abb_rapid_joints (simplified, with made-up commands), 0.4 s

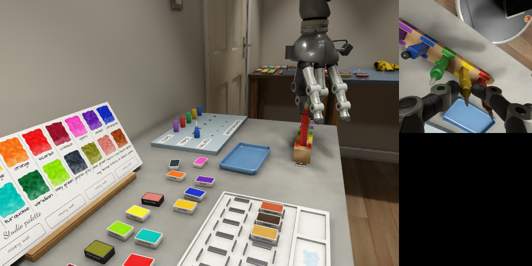R joints -94 49 -68 139 57 58 155, 335 195 121, -5 2 -100, -94 34 5, 15, tips 0 -20 175, 30 104 172, 0 18 178, -30 104 172. Torso joints 830. Base. Camera -135 738 302, 84 -42 -34, -46 -89 -4
MoveAbsJ [-94.1,48.8,-67.6,139.4,57.5,57.9,154.7], v10, fine, tool0;
g_MoveTo 15.3;
Set_thumb [0.0,-20.4,175.3];
Set_index [30.3,104.2,171.9];
Set_middle [0.0,18.3,177.7];
Set_ring [-30.3,104.0,172.1];
Set_torso [829.7];
Set_base [0.0,0.0,0.0];

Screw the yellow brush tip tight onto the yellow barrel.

MoveAbsJ [-89.3,40.5,-59.6,138.5,49.6,46.4,116.4], v100, fine, tool0;
g_MoveTo 20.3;
Set_thumb [0.0,-22.4,175.3];
Set_index [30.3,107.5,169.9];
Set_middle [0.0,20.0,177.5];
Set_ring [-30.3,107.3,170.1];
